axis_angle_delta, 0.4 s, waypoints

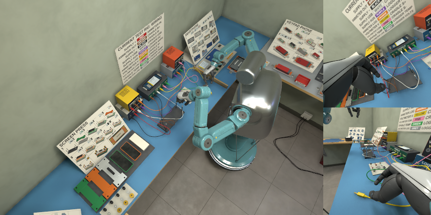R 399 -113 69, -40 48 -78, 78 63 0, 11, tips 15 28 124, 15 66 126, 7 43 74. L 469 309 305, 1 -3 -100, -100 -7 0, 11, tips 15 -28 125, 15 -66 125, 6 -43 74. Base. Camera 248 1055 1474, 24 -48 -85, -90 -44 -1

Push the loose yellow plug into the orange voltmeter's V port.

right position: -0.5 0.0 -1.3; rotation: 0.05 -0.11 0.99 4.0; gripper: 1.1; thumb: 0.0 0.0 0.0; index: 0.0 -0.1 0.0; middle: 0.0 0.0 0.0
left position: 0.0 0.0 0.0; rotation: -0.72 -0.69 0.13 0.3; gripper: 1.1; thumb: -0.1 0.0 -0.1; index: 0.0 0.1 0.0; middle: 0.0 0.0 0.0
base: 0.0 0.1 0.0
